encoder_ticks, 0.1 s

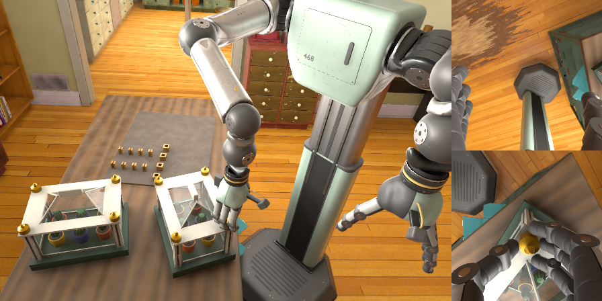R joints 88 0 -107 80 -72 1 154, 506 53 168, 1 1 -100, 96 28 1, 22, tips 0 -18 145, 23 11 145, 0 22 148, -23 11 145. L joints 144 60 -140 116 -79 21 -110, 448 384 376, -1 0 -100, 40 -92 0, 126, tips 0 76 145, 23 -74 147, 0 -74 147, -23 -74 147. Torso joints 927. Base. Camera 931 440 847, -56 -56 -61, -74 67 6
3055,2053,827,2958,1228,2055,3796,22,0,-18,145,23,11,145,0,22,148,-23,11,145,3691,2734,450,3369,1145,2290,799,126,0,76,145,23,-74,147,0,-74,147,-23,-74,147,927,0,0,2048

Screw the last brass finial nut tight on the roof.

3036,2055,852,2947,1205,2035,3919,24,0,-18,145,23,12,145,0,23,147,-23,12,145,3691,2734,450,3368,1145,2291,799,126,0,76,145,23,-74,147,0,-74,147,-23,-74,147,927,0,0,2048
